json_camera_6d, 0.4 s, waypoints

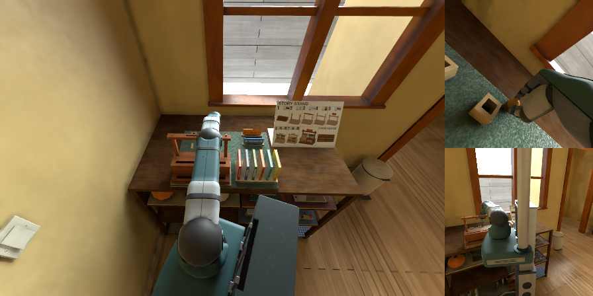R -58 -130 1211, 1 63 78, 0 -78 63, 6, tips 15 32 124, 15 62 125, 7 44 65. Base. Head -70 47. Camera 843, 0 -68 -73
{"arm": {"position": [-0.058, -0.130, 1.211], "rotation": [-1.000, 0.011, 0.007, -0.004, -0.776, 0.630], "gripper": 0.006, "thumb": [0.015, 0.032, 0.124], "index": [0.015, 0.062, 0.125], "middle": [0.007, 0.044, 0.065]}, "base": [0.000, 0.000, 0.000], "head": [-1.220, 0.820]}

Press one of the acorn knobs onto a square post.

{"arm": {"position": [-0.069, -0.169, 1.146], "rotation": [-1.000, 0.018, 0.001, -0.013, -0.777, 0.629], "gripper": 0.000, "thumb": [0.020, 0.069, 0.104], "index": [0.023, 0.025, 0.104], "middle": [0.007, 0.044, 0.063]}, "base": [0.000, 0.000, 0.000], "head": [-1.220, 0.820]}
